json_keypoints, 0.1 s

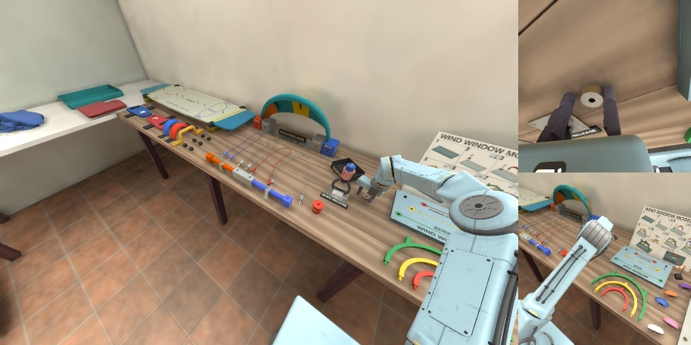R 685 128 835, 0 0 -100, -27 -96 0, 45. Base. Camera 6 234 1459, 58 44 -69, 60 -80 0
{"arm": {"points": [685.5, 128.0, 954.6, 693.9, 159.0, 834.5, 676.7, 96.5, 834.6]}, "base": [0.0, 0.0, 0.000]}

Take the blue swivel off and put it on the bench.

{"arm": {"points": [685.4, 127.4, 965.3, 693.8, 158.4, 845.2, 676.5, 95.9, 845.4]}}
